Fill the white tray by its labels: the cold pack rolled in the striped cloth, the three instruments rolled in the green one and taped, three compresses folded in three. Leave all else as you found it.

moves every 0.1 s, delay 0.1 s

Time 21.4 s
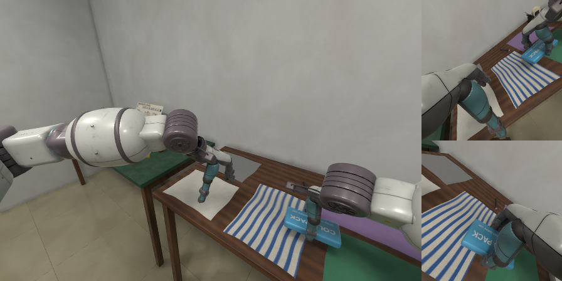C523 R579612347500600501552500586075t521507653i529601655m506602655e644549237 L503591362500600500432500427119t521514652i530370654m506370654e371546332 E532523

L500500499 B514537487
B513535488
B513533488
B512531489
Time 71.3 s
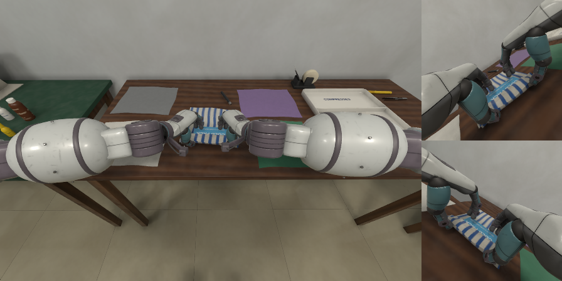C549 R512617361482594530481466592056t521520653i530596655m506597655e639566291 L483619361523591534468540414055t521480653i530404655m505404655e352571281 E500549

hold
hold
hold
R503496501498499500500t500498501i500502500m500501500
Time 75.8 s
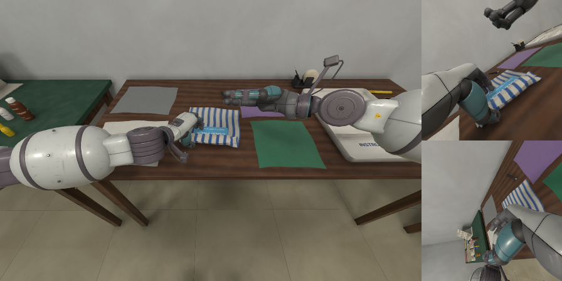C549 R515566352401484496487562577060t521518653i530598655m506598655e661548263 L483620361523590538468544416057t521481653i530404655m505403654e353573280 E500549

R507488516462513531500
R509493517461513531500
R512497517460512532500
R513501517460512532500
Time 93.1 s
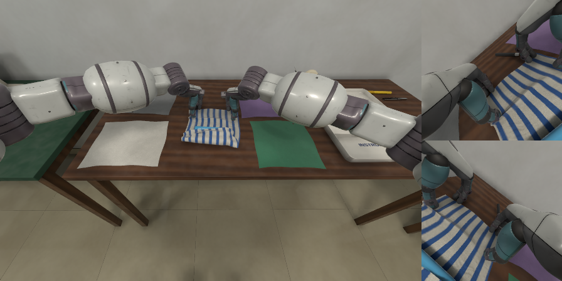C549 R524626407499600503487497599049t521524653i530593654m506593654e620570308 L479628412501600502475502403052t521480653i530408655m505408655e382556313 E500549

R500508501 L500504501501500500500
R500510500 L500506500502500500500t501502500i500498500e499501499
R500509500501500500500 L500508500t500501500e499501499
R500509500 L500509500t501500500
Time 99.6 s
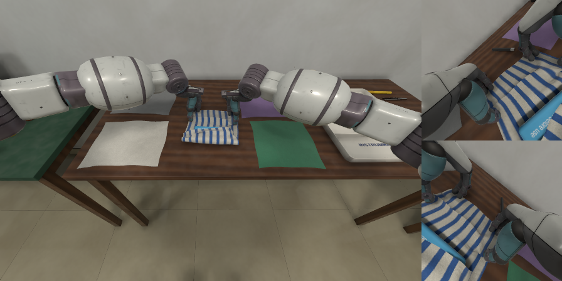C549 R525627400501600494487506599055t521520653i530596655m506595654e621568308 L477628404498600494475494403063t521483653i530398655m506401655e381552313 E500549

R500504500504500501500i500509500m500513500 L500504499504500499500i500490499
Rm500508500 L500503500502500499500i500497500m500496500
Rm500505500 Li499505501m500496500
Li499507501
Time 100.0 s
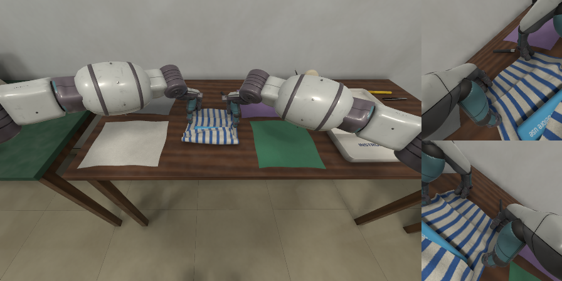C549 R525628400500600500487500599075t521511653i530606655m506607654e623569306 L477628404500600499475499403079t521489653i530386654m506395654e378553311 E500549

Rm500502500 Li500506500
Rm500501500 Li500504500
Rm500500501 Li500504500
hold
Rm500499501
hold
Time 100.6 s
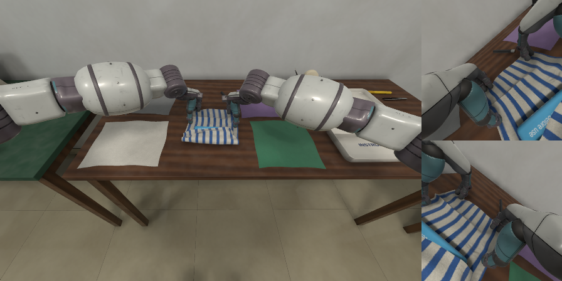C549 R525628400500600500487500599077t521510653i530606655m506608655e623569306 L477628404500600499475499403076t521490653i530394654m506393654e378554311 E500549

R500502500t500502500i500498500m500498500 L500502500t501498500i500503500m500502500
R500502499t501503500i500499500m500499500 L499502499t501496500m500501500
R500502498t501509500i499495500m500497500 Lt500499500i500501500
R501502498t500502500i500498500 L499502498t500497500i500503500m500504500
R501502498t500503500i500496500m500495500 Lt500496500i500505500m500505500
R500502498i500496500m500495500 L499502498
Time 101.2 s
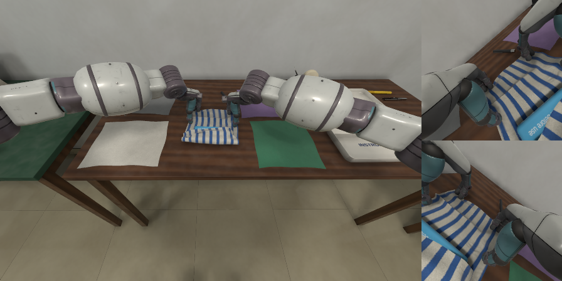C549 R525628399500600500487500599068t522516653i530603655m506607654e623569306 L477628404500600499475500403073t521488653i530395654m506394654e378554311 E500549

R500502498500500500500t500504500i500495500m500495500 Lt500496500i500506500m500505500
Ri500496500m500495500 Lt500496500i500505500m500505500
Rm500495500
Rt500503500i500498500m500495500 L500502500t500491499i500506500
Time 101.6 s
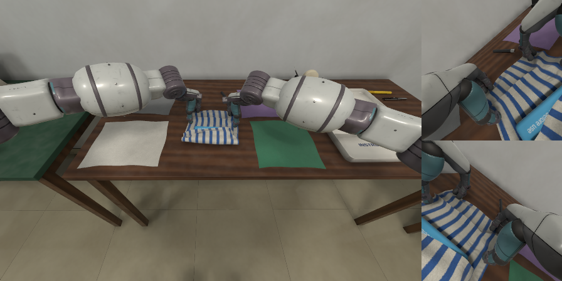C549 R526628398500600500487500599062t522518653i530598655m506601654e624569305 L477628403501600499475500403062t522483653i530400654m506400654e377554310 E500549

Rt500503500i500497500m500495500 Lt501480497i500513499m500506499
Rt500504500i500496500m500499500 Lt502471494i500520497m500510498
Rt501516498i500489498m500496499 L499502500t502476495i500518497m500510498
Rt502527495i500482496m500492498 Lt499512502i500495501m500501501
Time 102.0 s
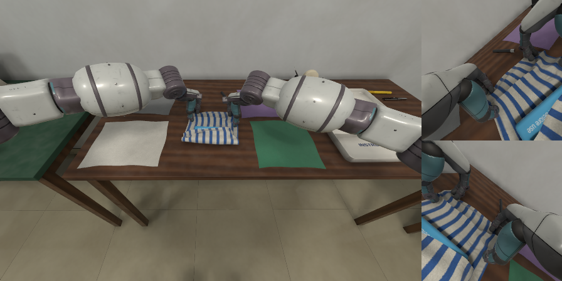C549 R526628398500600500487500599055t522520653i530595655m506597654e624569305 L477628403501600499475499403034t522464651i530412653m506407653e377554310 E500549

Rt502528494i500482496m500490498 Lt498521505i500487503m500496503
Ri500488498m500491499 L500500500501500500500t498517504m500498503
Rt500506499m500493500 L500502500t499505501i500491502m500499502
Rt499497502i500500501m500496501 Lt500498500i500497501
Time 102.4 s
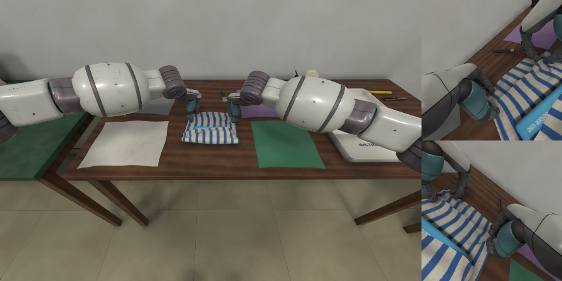C549 R526628398500600500487500599017t524545649i530577651m506588652e624570305 L477628403500600499475499403042t522472653i530410654m506409654e377554310 E500549

R499501501501500500500t499493503i500503502m500499501 L500503501t500496500i500501500m500501500
Rt498488503i500507502m500501501 L501503502t501490499i500507499m500503499
R500501501t498486503i500510502m500502501 L501503502500500500500t501482496i500513497m500506498
R500501502t499489503i500506502m500500501 Lt502474493i500519496m500509497
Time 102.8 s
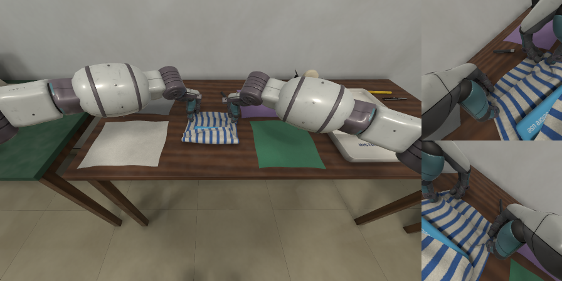C549 R525628398500600501487499599017t523543650i530577653m506583653e624570305 L477628403500600500475501403040t522470653i530408655m506411655e377554310 E500549

R500501502t499491503 L500502501t502476493i500517496m500509498
R500502502t500499501m500501500 L500501502500500500500t502483495i500512497m500508498
R500503502501500501500t501511498i500494498m500497499e501498500 L501500503i500507498m500506499
R500503502t502520495i500488497m500494499 L501500503t500495499i500505499m500505500
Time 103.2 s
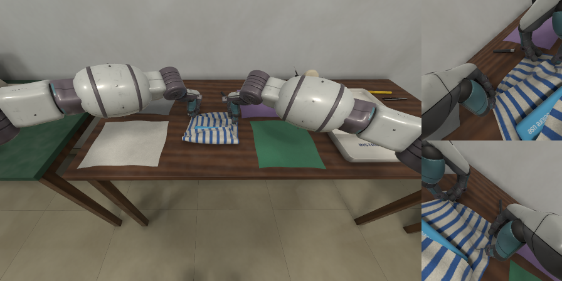C549 R525628399500600501487499599029t521534653i530583655m506584654e623570305 L477629403500600501475501403001t524445647i530426651m506421652e377554310 E500549

Rt500499501i500499500m500499501 L501501503t499500501i500503500m500502501
Rt500495502i500503501 L500501502t499504502i500500501m500500501
Rt500499500i500500501m500499500 Lt499506503i500498501m500499501
R500502500t500506498i500494499m500497499 Lt499508503i500497502m500499501
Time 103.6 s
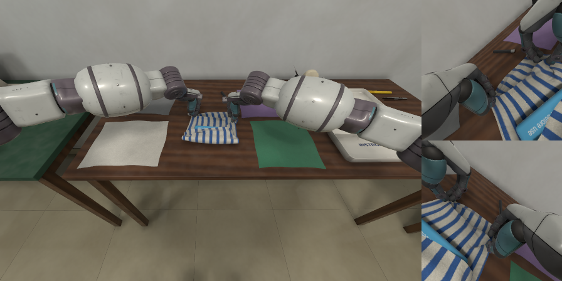C549 R525628400499600502487498599018t522542652i530579654m506582654e624569305 L477629404500600501475501403000t523446648i530428652m506425652e378554311 E500549

Rt500503499i500496499m500498499 Lt499508503i500496502
Rt500499501 Lm500499501
Rt500496502i500503501m500501501 Lt499505502i500497501
Rt499496502i500503501 Lt500504502
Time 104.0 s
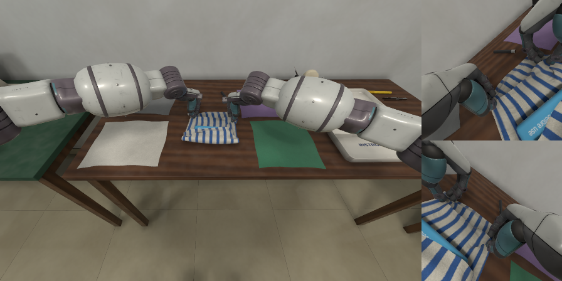C549 R525628400499600502487498599012t522545651i530575653m506580653e624569305 L477628404501600501475501403009t522453651i530424654m506423654e378554311 E500549

hold
Lt500504501
Rt500497501m500499500
hold
Rt499496501 Lt500504501
Rt499495501i500501501 Lt500506501i500499500m500498500
Rt499494501 Lt500508501i500498500
Rt500494501 Lt500508501
Rt500494501 Lt500508502i500499501m500499501
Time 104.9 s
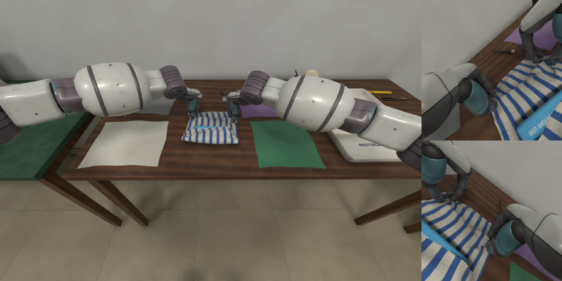C549 R525628400499600502487498599017t522542652i530579655m506579654e624569306 L477628404501600501475501403015t522457652i530422654m506422654e378554311 E500549

Rt500497501i500498500m500499501 Lt500503501m500500501
Rt500499500i500498499m500501500 Lt500499500
Rt500505499i500495498m500499499 Lt501490498i500506498m500504499
Rt500499501i500499500m500499500 Lt502483495i500511496m500506497
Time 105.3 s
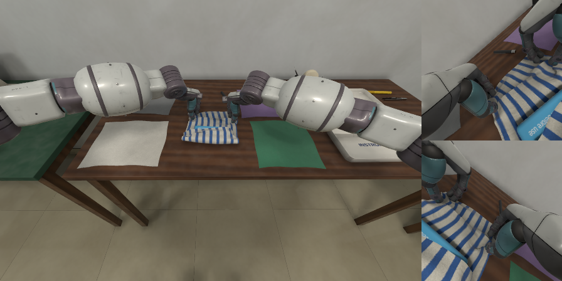C549 R525628400499600502487498599018t522540653i530577655m506579655e624569306 L477628405500600501475501403019t521460653i530421655m506421655e378554311 E500549

Rt500503500i500497500m500497500 Lt501487496i500508497m500505498
Rt501508498i500494499m500496499 Lt500495499i500503500m500502500
Rt501512496i500491497m500495498 Lt499503501i500498501m500499501
Rm500496499 Lt500502501
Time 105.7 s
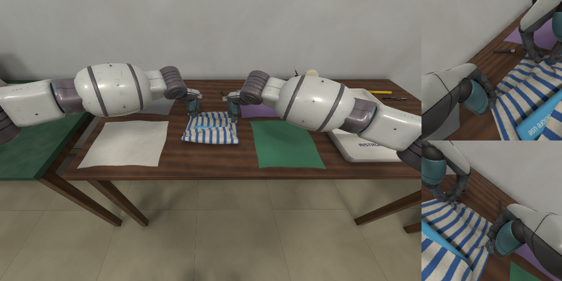C549 R525628400499600502487498599008t522545652i530572653m506576654e624569305 L477629404500600501475501403000t522448650i530430652m506426653e378554311 E500549

Rt501508498i500495499 Lt501496499i500503499m500502499
Rt501509497i500495498m500497499 Lt501494498i500504499m500503499
Rt501513495i499492497m500496498 Lt501488496i499508498m500505499
Rt501514495i499490497m500495499 Lt501489496i499508497m501505499
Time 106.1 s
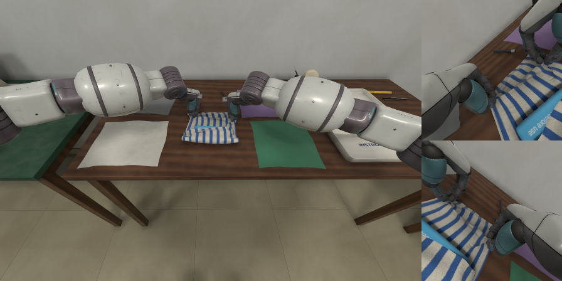C549 R525628400499600502487498599000t523550651i530569653m506572652e624569305 L477629404500600501475501403000t523446649i530430652m506428653e378554311 E500549

Rt501514495 Lt501489496i500509497
Li500509497m500503499
Rt502516494i500488496m500497499 Lt502490496i500509497m500503499
hold
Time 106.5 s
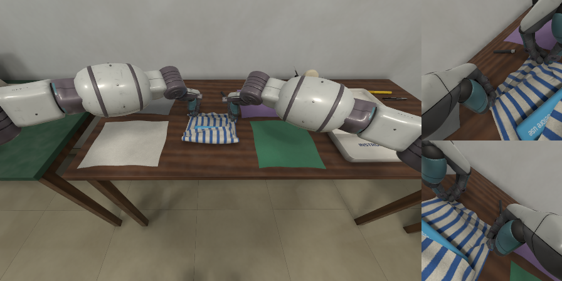C549 R525628400499600502487498599000t522550651i529569653m506569652e624569305 L477628404501600501475501403000t522444649i530431652m506431652e378554311 E500549

Li499509497m500503499
Ri499488495m500497499
Rt501517494 Lt502489496
Li500510496m500503499
Rt502517494i500487495
L500501500m500504499
R500498500 L500498500
R500495499 L500495499t502488495
R500490498 L500489497m501504498e497492499
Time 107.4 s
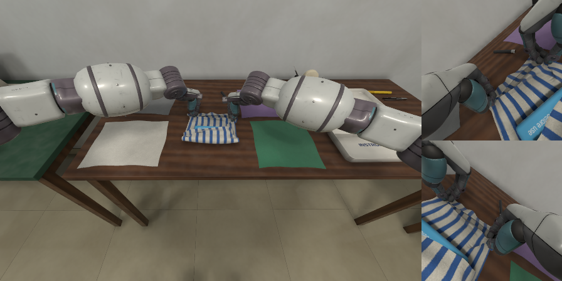C549 R525628399499600502487498599000t522550651i530569654m506568652e624569305 L477628404500600501475501403000t521443649i530432653m505432653e378554311 E500549

R499487495 L500485495501500500500i500511496e495490498
R499484493502500500500 L500483492502500500500e493491496
R499485490503500500500 L499485489503500500500i499511496e492494495
R499485489504500500500 L499483487504500500500
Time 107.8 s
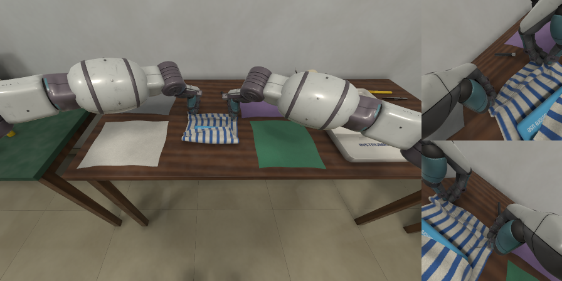C549 R525624398499600502487498599000t522551651i530569654m506568652e625567305 L477624403500600502475502403000t521443649i530432653m506432653e376551310 E500549

R499486486504500499500 L499484485505500500500
R499487485505500500500 L499486483505500500500
R499489484505500500500 L499489481505500500500
R500494483505500500500 L498494481505500501500
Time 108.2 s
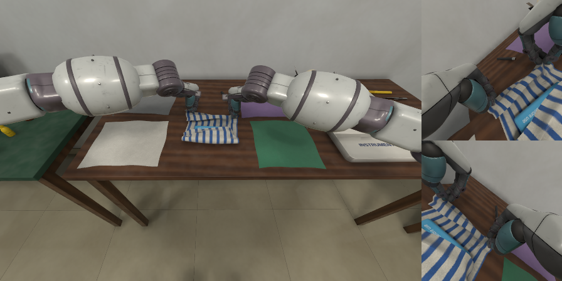C549 R524617393499600509487491599000t522551651i530569654m506568652e628566302 L477616396501600509475509404000t521443649i529431653m506432653e371549306 E500549

R499496482505500500500 L499497481505500501500
R499499481505500500500e509502491 L499500481505500500500e490502491
R499500481506500500500i499486495e508502491 L499500480506500500500e489502490
R498500480506500500500e508503491 L499500479506500500500
